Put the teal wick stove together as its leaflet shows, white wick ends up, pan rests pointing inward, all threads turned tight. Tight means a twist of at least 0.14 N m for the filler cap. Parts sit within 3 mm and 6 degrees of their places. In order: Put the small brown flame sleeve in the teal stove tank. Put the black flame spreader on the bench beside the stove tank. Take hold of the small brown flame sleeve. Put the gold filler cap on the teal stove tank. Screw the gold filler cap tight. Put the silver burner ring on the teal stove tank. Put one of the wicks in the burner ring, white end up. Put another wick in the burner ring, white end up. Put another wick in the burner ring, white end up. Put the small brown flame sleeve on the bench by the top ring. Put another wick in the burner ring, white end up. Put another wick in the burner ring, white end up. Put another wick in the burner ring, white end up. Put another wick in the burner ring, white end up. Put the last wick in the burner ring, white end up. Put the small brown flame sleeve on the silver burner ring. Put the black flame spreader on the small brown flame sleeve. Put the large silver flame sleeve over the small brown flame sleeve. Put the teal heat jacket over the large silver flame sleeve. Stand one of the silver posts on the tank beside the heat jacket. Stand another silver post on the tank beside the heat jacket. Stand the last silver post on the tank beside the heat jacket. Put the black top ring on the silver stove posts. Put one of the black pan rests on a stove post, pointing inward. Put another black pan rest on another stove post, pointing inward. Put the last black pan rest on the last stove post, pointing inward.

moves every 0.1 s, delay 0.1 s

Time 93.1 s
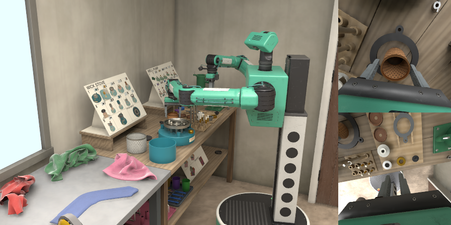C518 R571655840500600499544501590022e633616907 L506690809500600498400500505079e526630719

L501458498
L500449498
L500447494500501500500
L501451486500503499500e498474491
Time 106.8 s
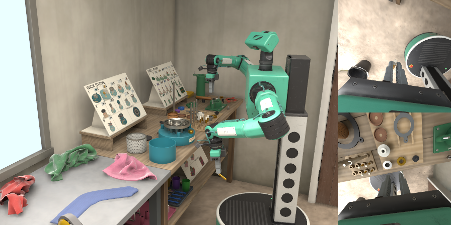C518 R571655839500600499544501590022e633616907 L561709652512599494527502596009e607624585

L480448491503498505500
L478448498505500506500
L476449506507503506500
L476453517508506507500
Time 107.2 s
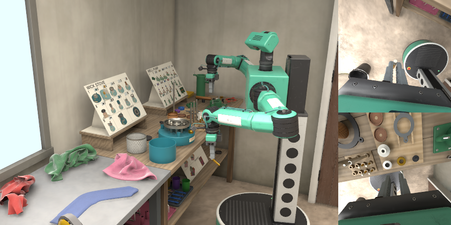C518 R571655839500600499544501590022e633616907 L552687649504600499525500597009e616623584

L476457528510508508500
L477464538511510509500
L479472545512512510500
L482479548511513510500
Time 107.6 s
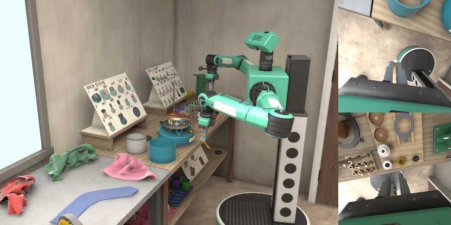C518 R571655839500600499544501590022e632616907 L541668660493599514536490593009e608624585

L485483549510513510500
L486485551510513511500
L486487551511513512500e468496510
L486488551510512512500e468494511
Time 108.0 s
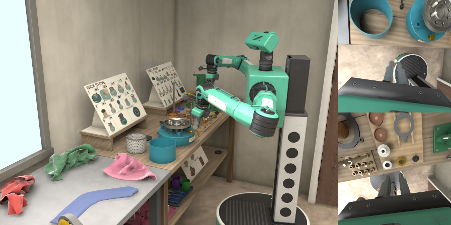C518 R571655839500600499544501590022e633616907 L534661681482594530556484581009e594623588

L487489551510512512500e466496513
L487493551509512513500e465499515
L487496551509511514500e465502516
L488499551509511514500e465503518
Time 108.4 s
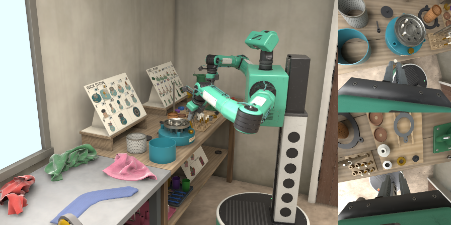C518 R571655839500600499544501590022e633616907 L527657703473584547572485567009e579621593

L489502551508511514500e463505521
Re499500500 L490504547507509514500e466507522
L492506541507508513500
L495510528505506509500
